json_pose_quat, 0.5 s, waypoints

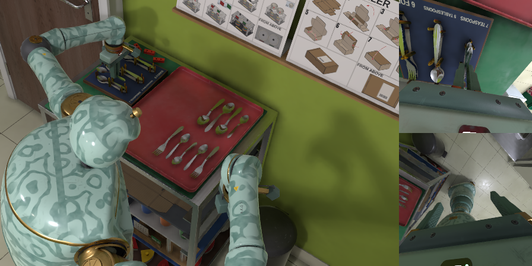R 386 -142 1151, 0 0 -100, 0 -100 0, 110. L 208 668 954, -5 1 -100, -73 -68 3, 8. Base. Camera 74 -727 2225, 22 62 -75, 96 -26 7
{"right": {"position": [0.386, -0.142, 1.151], "rotation": [0.000, 1.000, 0.000, -0.001], "gripper": 0.110}, "left": {"position": [0.208, 0.668, 0.954], "rotation": [0.005, 0.916, -0.400, -0.023], "gripper": 0.008}, "base": [0.000, 0.000, 0.000]}

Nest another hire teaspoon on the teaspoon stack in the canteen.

{"right": {"position": [0.387, -0.142, 1.151]}, "left": {"position": [0.207, 0.666, 0.939], "rotation": [0.001, 0.915, -0.404, -0.023], "gripper": 0.005}}
